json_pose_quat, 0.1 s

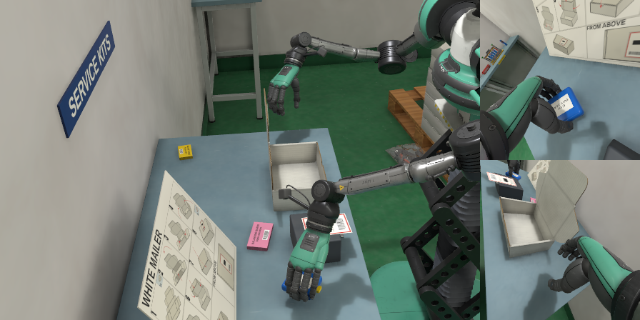R 499 -241 994, -5 18 -98, 70 71 9, 60, tips 15 9 125, 21 84 125, 4 85 125, -13 85 121, -28 86 109. L 523 438 903, 0 -1 -100, -53 -85 1, 65, tips 16 -5 125, 21 -85 126, 4 -85 126, -12 -85 122, -27 -82 109. Base. Camera 600 1315 1830, 4 -83 -55, -100 0 -7
{"right": {"position": [0.499, -0.241, 0.994], "rotation": [0.059, -0.376, -0.922, -0.075], "gripper": 0.060, "thumb": [0.015, 0.009, 0.125], "index": [0.021, 0.084, 0.125], "middle": [0.004, 0.085, 0.125], "ring": [-0.013, 0.085, 0.121], "little": [-0.028, 0.086, 0.109]}, "left": {"position": [0.523, 0.438, 0.903], "rotation": [0.003, 0.961, -0.277, 0.000], "gripper": 0.065, "thumb": [0.016, -0.005, 0.125], "index": [0.021, -0.085, 0.126], "middle": [0.004, -0.085, 0.126], "ring": [-0.012, -0.085, 0.122], "little": [-0.027, -0.082, 0.109]}, "base": [0.000, 0.000, 0.000]}

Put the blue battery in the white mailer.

{"right": {"position": [0.499, -0.242, 0.994], "little": [-0.028, 0.087, 0.109]}, "left": {"position": [0.523, 0.438, 0.938], "rotation": [0.004, 0.961, -0.277, -0.001], "gripper": 0.050, "thumb": [0.016, -0.026, 0.124], "index": [0.021, -0.073, 0.125], "middle": [0.004, -0.079, 0.125], "ring": [-0.012, -0.082, 0.122]}}
